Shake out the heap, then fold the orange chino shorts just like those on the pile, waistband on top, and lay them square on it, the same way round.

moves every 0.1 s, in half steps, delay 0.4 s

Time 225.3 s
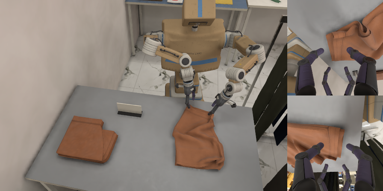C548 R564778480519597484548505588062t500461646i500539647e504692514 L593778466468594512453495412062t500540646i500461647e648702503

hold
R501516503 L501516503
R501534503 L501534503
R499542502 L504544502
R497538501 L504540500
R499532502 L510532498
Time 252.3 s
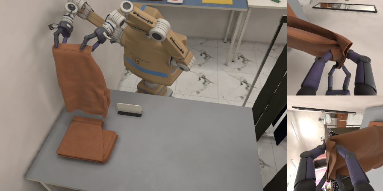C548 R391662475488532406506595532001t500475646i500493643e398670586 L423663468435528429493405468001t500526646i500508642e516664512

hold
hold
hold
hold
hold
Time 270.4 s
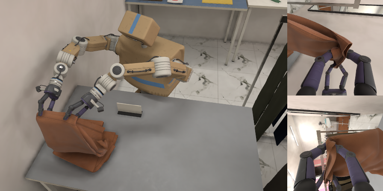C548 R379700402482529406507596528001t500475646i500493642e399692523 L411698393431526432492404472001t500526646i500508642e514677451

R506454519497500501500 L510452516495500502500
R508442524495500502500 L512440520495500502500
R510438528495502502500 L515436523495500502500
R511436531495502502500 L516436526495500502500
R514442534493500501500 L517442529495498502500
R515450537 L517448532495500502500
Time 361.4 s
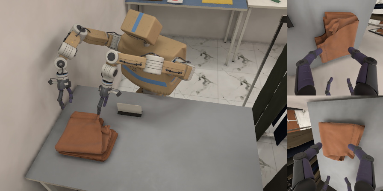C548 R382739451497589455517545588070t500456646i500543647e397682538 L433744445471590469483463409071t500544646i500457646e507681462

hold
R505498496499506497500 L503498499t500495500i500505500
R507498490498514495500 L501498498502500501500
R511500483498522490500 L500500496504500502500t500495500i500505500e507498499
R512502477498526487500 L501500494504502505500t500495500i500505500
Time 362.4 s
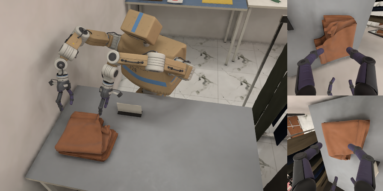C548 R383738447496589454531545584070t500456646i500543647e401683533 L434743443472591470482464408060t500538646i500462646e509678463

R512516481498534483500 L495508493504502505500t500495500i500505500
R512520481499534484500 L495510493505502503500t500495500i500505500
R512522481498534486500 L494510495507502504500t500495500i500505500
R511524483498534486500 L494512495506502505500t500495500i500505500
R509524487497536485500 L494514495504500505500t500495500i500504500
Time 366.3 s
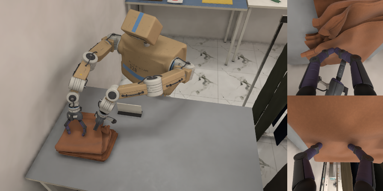C548 R390780429492589456598499481070t500457646i500543647e410714513 L420773435456590503481494402000t500505646i500492646e505704447

L532512503t500477487i500531481
Ri500501500 L537506503t500473483i500537474
L538506504
L538506504
L541504503
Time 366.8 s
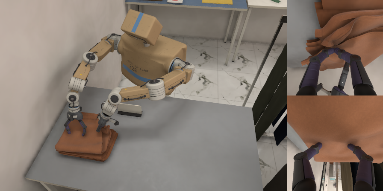C548 R390780429492590456598500481070t500456646i500543647e410714513 L423779435456590503481494402000t500504645i500493646e508706443

L546504503
Ri500499500 L545504505
Rt500500499 L542502506
L542504506
L542504506
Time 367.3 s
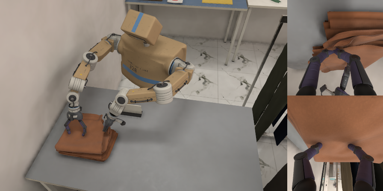C548 R390780429492590456598500481070t500456646i500543647e411714513 L432780436455589503481494402000t500503645i500493646e517705437

L544502507e531494489
L544502507
L538496504
L533482501
R501504507t500501501 L528460503
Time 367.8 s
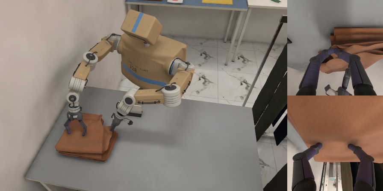C548 R390780429492590456598500481070t500456645i500543646e411714513 L442781437455589503481494402000t500503645i500493646e526705432

L519458503
L510474503
hold
Lt500476484
hold
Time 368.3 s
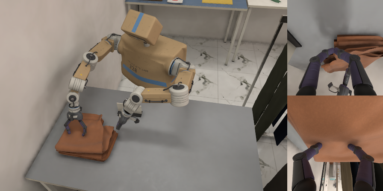C548 R390780429492590457598500481070t500456646i500543646e411714513 L451776437456590503481494402000t500503645i500493646e535702430

Ri500500501 Lt500482488i500529482
Lt500488492i500520488
L499498502t500495496i500511494
Lt500501499i500501499
Lt500501499
hold
Ri500499500 Li500501499
L498496504
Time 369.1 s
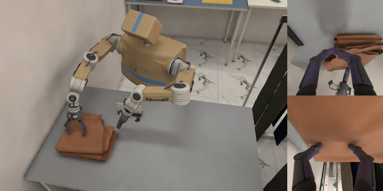C548 R390780429492590457598500481070t500457646i500543647e411714513 L452775437456590503481494402000t500504645i500493646e536700430

L496482507t500503501i500499501
L494468511i500499502
L489456512t500502501
L482452518i500502501
L473460522t500499501i500503500
L467476525t500503500i500501499
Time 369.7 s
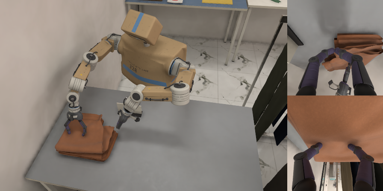C548 R390780429492590457598500481070t500457646i500543646e411714513 L451774438456590503481494402000t500507644i500492645e536700430

Ri500499501 L457488527t500492496i500515492
L451492529t500481489i500529482
L443492531t500474485i500536474
L438492533t500481489i500527482
L433494533t500489494i500518490e436498541
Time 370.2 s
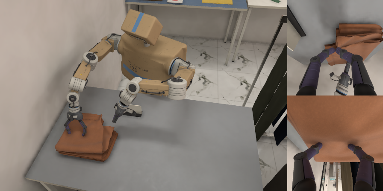C548 R390780429492590457598500481070t500457646i500543646e411714513 L446765442456590503481494402000t500509646i500493647e531695434

L434496531t500496497i500509495
L441496526t500502500i500499500
Rt500500499 L456498520t500502500
L478498511i500499500
Ri500498500 L493498505
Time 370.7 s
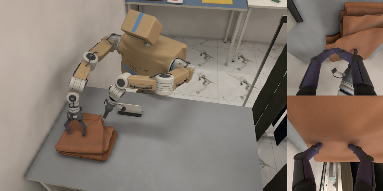C548 R390780429492590457598500481070t500457646i500543647e411714513 L431763449456590504481495402000t500507644i500496645e516694442

Lt500490495i500514492
Lt500481489i500527482
Rt500500501 Lt500477485i500532476
Lt500484490i500524484
L504498502t500491495i500515492
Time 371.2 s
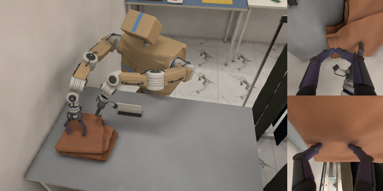C548 R390780429492590456598499481070t500457645i500543647e411714513 L421763453456590503481494402000t500510645i500495645e507695449

L504498500t500498499i500505498
Lt500504501i500496502
Lt500504501
hold
Lt500496498i500506497
Lt500484493i500521488
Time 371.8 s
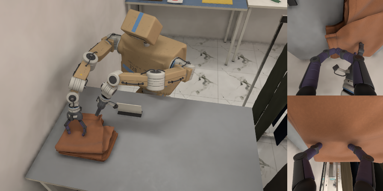C548 R390780429492590456598500481070t500456646i500543647e411714513 L422763453456590503481494402000t500508643i500496644e508695449

Lt500475487i500533477
Lt500479488i500529479
Lt500487493i500521487
Lt500494496i500512493
Lt500500499i500503499
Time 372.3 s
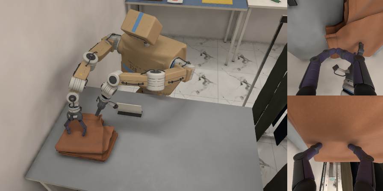C548 R390780429492590456598500481070t500456646i500543647e411714513 L422763453456590503481494402000t500508643i500497644e508695448

Lt500504501i500496502
Lt500504501
hold
Lt500493497i500510495
Lt500482491i500525484
Lt500475487i500533476
Lt500481490i500527482
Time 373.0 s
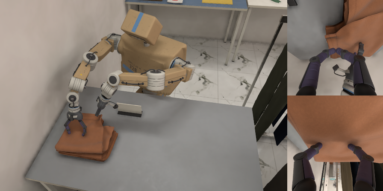C548 R390780429492590456598500481070t500456646i500543647e411714513 L422763453456590503481494402000t500511643i500494645e508695449

Lt500488494i500518489
Lt500496498i500510496
Lt500502501i500500501
Lt500505502i500497502
Lt500504501i500497501
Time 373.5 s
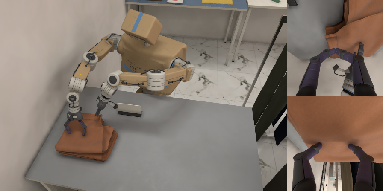C548 R390780429492590456598500481070t500456646i500543647e411714513 L422763453456590503481494402000t500507642i500496643e508695449

Lt500502500
Ri500498501 Lt500489495i500515492
Lt500479489i500529481
Lt500477487i500532477
Lt500485492i500522486
Ri500498500 Lt500492496i500514492
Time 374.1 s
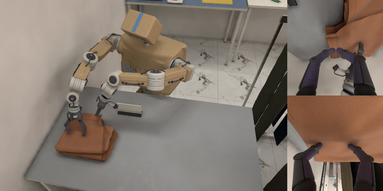C548 R390780429492590456598500481070t500456646i500543647e411714513 L422763453456590503481494402002t500511644i500493645e508695449

Lt500499499i500504498
Lt500504501i500496502
Lt500504501
hold
Lt500495498i500507496
Lt500484493i500522487
Lt500475487i500533476
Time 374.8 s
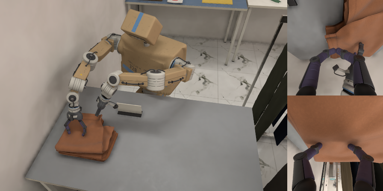C548 R390780429492590456598500481070t500456646i500543647e411714513 L422763453456590503481494402000t500510643i500495644e508695449

Rt500499500i500499500 Lt500481490i500527481
R501498507t500485500i500513500 L505492503t500491496i500518490
R501486507t500468499i500529500 L510484503t500526509i500481508
R503470506t500461496i500535498 L514472503t500561507i500437508
R506452505t500474495i500536493 L520462501t500565503i500426502
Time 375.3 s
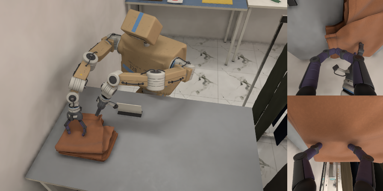C548 R390780429492590456598500481070t500456646i500543647e411714513 L422763453456590503481494402000t500507642i500497643e508695449

R505440507t500495499i500516496 L528458499498500499500t500550494
R503438511t500505502i500500501 L534460495492500498500i500473492
R506438514t500506503i500492504 L535462493489500499500t500507497
R507438517t500504502i500492503 L536460492488498498500i500498499
R511438522 L538462488486498497500t500498500i500501500
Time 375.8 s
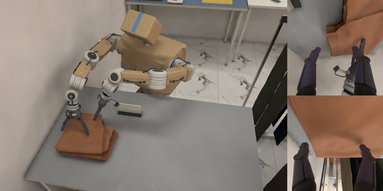C548 R390773429492590457598500481126t500418643i500581644e413711512 L424758453456590503481494402110t500565650i500439653e510692448

R514442525498500499500t500501500 L540466487486500497500
R514440530 L545466483486500497500i500501500
R516442533e474452534 L546468481486498497500t500499500
R519442537500500500500e471454539 L550468478486498497500
R521446542e476456537 L550472478486500497500i500501499e538476501
